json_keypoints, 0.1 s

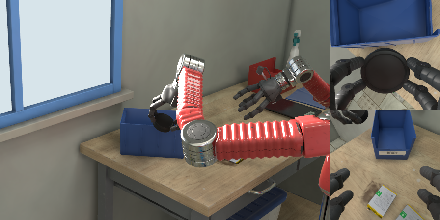R 488 -20 1076, 59 52 -62, 67 -74 0, 99, tips 18 -58 147, 18 58 147, -18 58 147, -18 -58 147. L 627 233 1050, 42 -3 -91, -77 -53 -34, 58, tips 19 37 146, 18 -37 146, -18 -35 146, -18 35 146. Camera -465 1536 1773, 60 -71 -37, -75 -66 6
{"right": {"points": [418.2, -82.3, 1150.1, 448.5, 24.8, 1075.4, 528.3, -63.9, 1076.0], "thumb": [18.0, -57.6, 146.6], "index": [18.4, 57.6, 146.8], "middle": [-18.4, 57.8, 146.6], "ring": [-18.4, -57.6, 146.5]}, "left": {"points": [576.4, 237.4, 1158.8, 596.7, 212.6, 1036.8, 657.1, 254.2, 1063.3], "thumb": [19.4, 37.2, 145.8], "index": [18.4, -36.7, 146.1], "middle": [-18.4, -35.2, 145.7], "ring": [-18.4, 35.2, 145.8]}}

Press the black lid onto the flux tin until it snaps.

{"right": {"points": [418.7, -82.9, 1149.8, 448.8, 24.4, 1075.3, 528.9, -64.5, 1075.7], "thumb": [18.0, -57.8, 146.6], "index": [18.4, 58.0, 146.8], "middle": [-18.4, 58.1, 146.5], "ring": [-18.4, -58.5, 146.4]}, "left": {"points": [613.4, 200.6, 1173.6, 637.0, 179.1, 1053.7, 685.7, 213.9, 1073.7], "thumb": [18.3, 2.9, 134.4], "index": [20.4, 12.2, 124.1], "middle": [-16.4, 12.8, 124.7], "ring": [-16.4, -11.8, 125.8]}}
